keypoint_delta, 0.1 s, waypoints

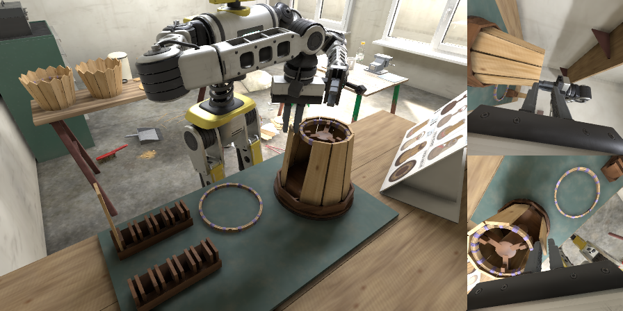R 136 344 585, -3 100 0, -100 -3 4, 14. L 278 335 731, -35 0 -94, 0 -100 0, 26. Base. Camera 568, -1 59 81, 100 1 0

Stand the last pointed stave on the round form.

R504496500499500499499500499 L500500500500500499500500500 B500500500
